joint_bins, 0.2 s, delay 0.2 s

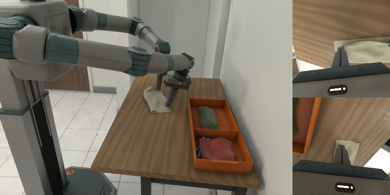R joints 75 -17 -97 41 98 -85 -52, 581 192 36, -29 4 -96, -91 -33 27, 2. L joints 72 54 -91 111 -108 92 77, 514 363 57, -8 22 -97, 31 -92 -23, 2. Torso joints 774. Base. Camera 615 -899 625, -12 88 -45, 99 14 -1

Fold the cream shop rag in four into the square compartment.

128 128 128 128 128 128 128 1 128 128 128 128 128 128 128 0 128 128 128 128
